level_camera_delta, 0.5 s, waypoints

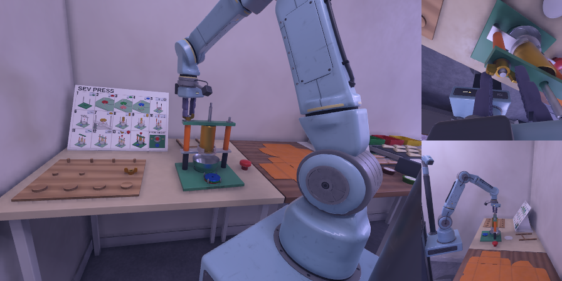R -73 118 665, 0 100 0, 51 0 86, 28. Base. Camera 351, 3 30 95, 99 -10 0

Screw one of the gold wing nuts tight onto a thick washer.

R497500502500528500499 B500500500
